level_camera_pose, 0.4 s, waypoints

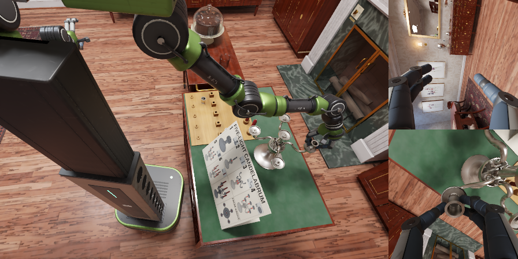R 575 800 429, -5 100 -1, -78 -3 62, 20, tips 0 -18 144, 12 20 146, -12 17 146. L -559 584 925, -12 18 98, 2 98 -18, 80, tips 0 49 146, 12 -48 147, -12 -48 147. Base. Camera 1817, 2 85 53, 100 -2 0
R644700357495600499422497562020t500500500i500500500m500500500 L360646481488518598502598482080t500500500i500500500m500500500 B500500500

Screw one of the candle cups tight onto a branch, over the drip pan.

R644700357495600499451498587003t500524489i500479492m500483494
